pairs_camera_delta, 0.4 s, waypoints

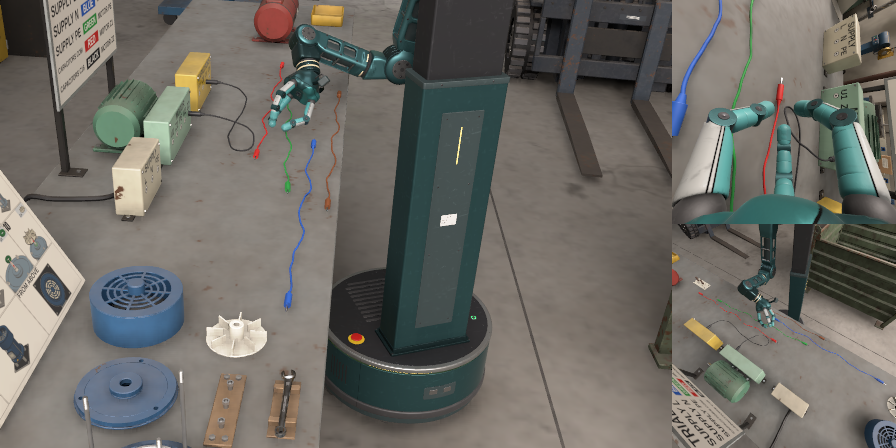R -143 -255 1954, -51 78 -36, -84 -55 1, 28, tips 0 -22 153, 20 11 153, -19 11 153. Base. Camera 815, 5 -87 -49

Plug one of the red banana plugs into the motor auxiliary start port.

position x=-17 y=+17 z=-10 rotation rx=+0.3 ry=-6.3 rz=-3.6 grip=+1 thumb thumb_x=+0 thumb_y=+0 thumb_z=+0 index index_x=+0 index_y=+0 index_z=+0 middle middle_x=+0 middle_y=+0 middle_z=+0
